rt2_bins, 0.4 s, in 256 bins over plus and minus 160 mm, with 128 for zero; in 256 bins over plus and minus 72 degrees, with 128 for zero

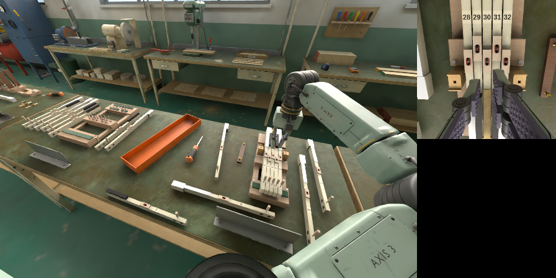R 765 -77 117, 0 0 -100, 0 100 0, 16. Base. Camera 235 29 539, 71 26 -66, 34 -94 0

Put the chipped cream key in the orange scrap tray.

0 129 128 101 128 128 129 222 128 128 128
